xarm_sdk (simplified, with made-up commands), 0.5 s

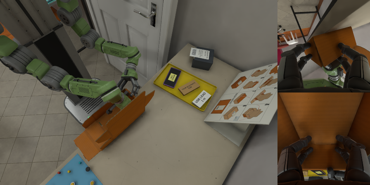R 574 57 828, 3 27 -96, -100 5 -2, 64, tips 18 -40 147, 18 40 147, -18 40 146, -18 -40 146. L 524 94 847, 52 -80 -29, 84 41 36, 72, tips 19 45 147, 18 -42 146, -18 -42 147, -18 43 147. Base. Camera 872 -138 1578, -36 34 -87, 74 68 -4
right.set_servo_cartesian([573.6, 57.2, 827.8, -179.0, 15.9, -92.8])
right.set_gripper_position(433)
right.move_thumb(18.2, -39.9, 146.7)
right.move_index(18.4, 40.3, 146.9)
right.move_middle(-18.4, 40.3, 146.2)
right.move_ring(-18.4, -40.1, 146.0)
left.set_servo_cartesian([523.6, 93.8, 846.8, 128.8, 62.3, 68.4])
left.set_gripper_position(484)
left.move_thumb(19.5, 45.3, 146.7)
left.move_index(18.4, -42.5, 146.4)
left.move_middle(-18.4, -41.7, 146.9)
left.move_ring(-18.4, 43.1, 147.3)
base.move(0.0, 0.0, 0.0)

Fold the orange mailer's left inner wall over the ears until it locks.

right.set_servo_cartesian([573.8, 84.3, 822.4, -179.1, 16.1, -92.7])
right.set_gripper_position(432)
right.move_index(18.4, 40.6, 147.0)
right.move_middle(-18.4, 39.8, 146.8)
right.move_ring(-18.4, -39.7, 147.2)
left.set_servo_cartesian([523.4, 87.5, 846.0, 129.3, 63.1, 68.3])
left.set_gripper_position(385)
left.move_thumb(18.3, 36.3, 146.6)
left.move_index(18.4, -33.7, 146.1)
left.move_middle(-18.4, -31.6, 145.9)
left.move_ring(-18.4, 32.2, 145.8)
base.move(0.0, -0.1, 0.0)
